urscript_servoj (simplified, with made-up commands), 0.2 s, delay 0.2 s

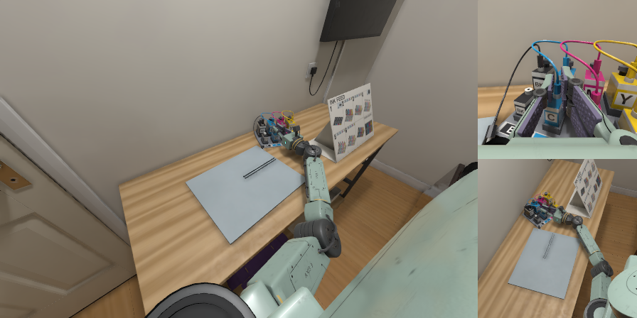R joints 87 64 -59 53 -45 40 -83, 762 -613 84, 100 -7 2, -7 -100 1, 11. Torso joints 589. Base. Head -32 41. Camera 228 -44 527, 64 -39 -66, -52 -85 0
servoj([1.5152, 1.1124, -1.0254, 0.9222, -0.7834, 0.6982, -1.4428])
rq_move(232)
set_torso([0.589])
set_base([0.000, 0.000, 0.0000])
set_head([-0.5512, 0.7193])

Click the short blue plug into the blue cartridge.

servoj([1.5122, 1.1068, -1.0215, 0.9160, -0.7817, 0.7019, -1.4530])
rq_move(208)
set_base([0.000, 0.000, -0.0001])
